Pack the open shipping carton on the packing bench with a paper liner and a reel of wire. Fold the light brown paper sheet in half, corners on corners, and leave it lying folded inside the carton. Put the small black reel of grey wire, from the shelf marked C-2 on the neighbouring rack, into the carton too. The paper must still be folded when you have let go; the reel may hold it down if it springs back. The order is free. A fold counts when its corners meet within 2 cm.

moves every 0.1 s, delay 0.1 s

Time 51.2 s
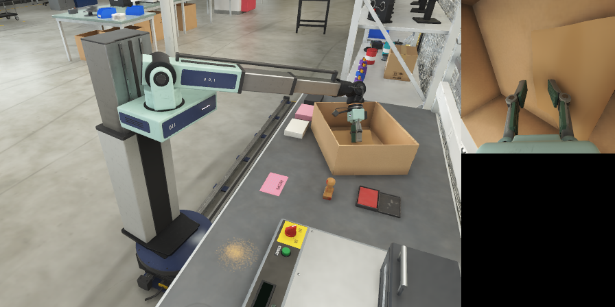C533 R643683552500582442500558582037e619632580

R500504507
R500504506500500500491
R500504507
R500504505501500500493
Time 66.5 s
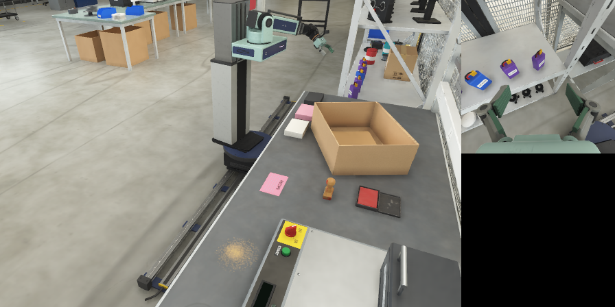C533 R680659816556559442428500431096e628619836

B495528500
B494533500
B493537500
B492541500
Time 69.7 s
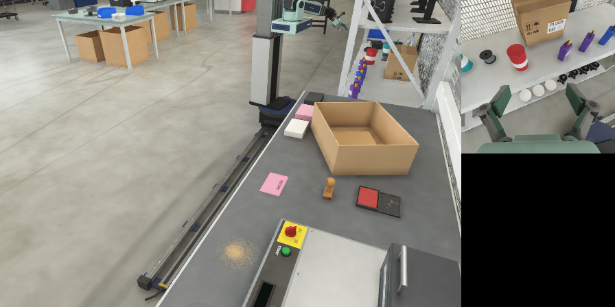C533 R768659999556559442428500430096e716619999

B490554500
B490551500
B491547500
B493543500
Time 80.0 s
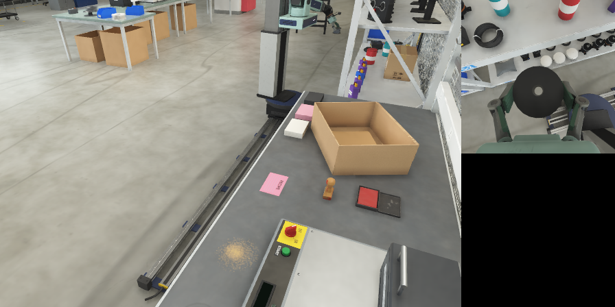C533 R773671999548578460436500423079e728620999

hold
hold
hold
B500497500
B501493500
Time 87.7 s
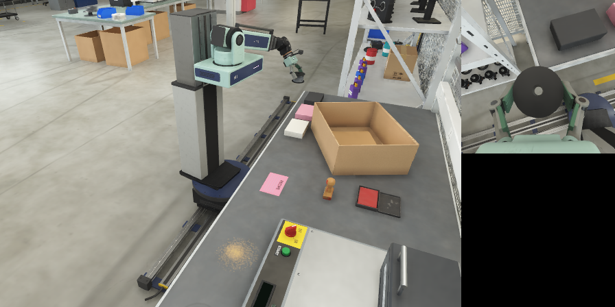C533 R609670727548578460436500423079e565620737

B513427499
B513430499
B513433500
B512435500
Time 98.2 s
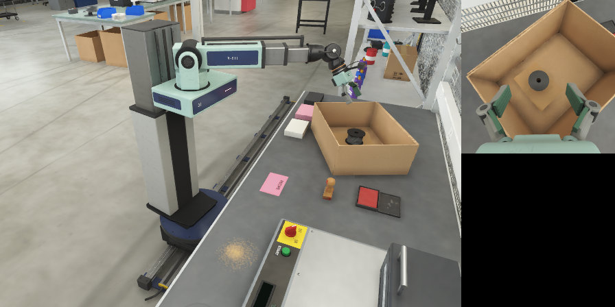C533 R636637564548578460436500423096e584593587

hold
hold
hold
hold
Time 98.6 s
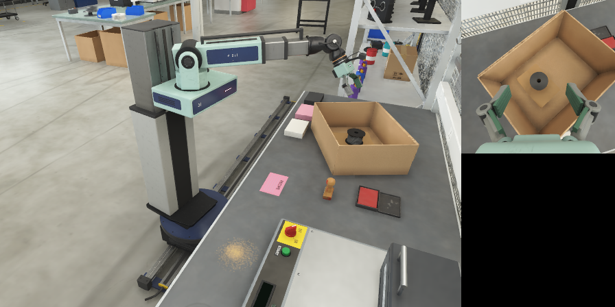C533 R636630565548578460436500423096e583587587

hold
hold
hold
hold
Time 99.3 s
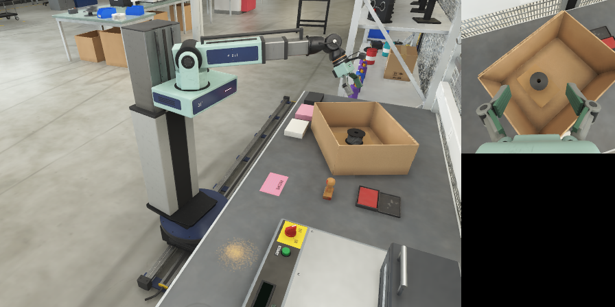C533 R636630565548578460436500423096e583587587

done
